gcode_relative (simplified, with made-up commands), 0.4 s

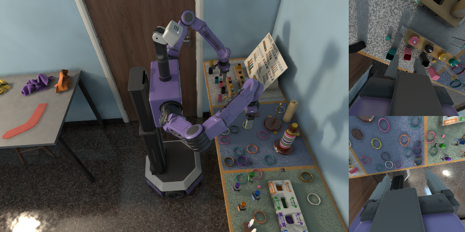R 449 -271 314, 0 0 -100, 0 -100 0, 94. L 442 305 97, 1 1 -100, 28 -96 0, 42. Base. Camera 139 -1011 1263, -4 64 -77, 100 -3 -9

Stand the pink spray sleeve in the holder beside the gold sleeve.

T2 G91 G1 X-1.1 Y-1.2 Z-8.8
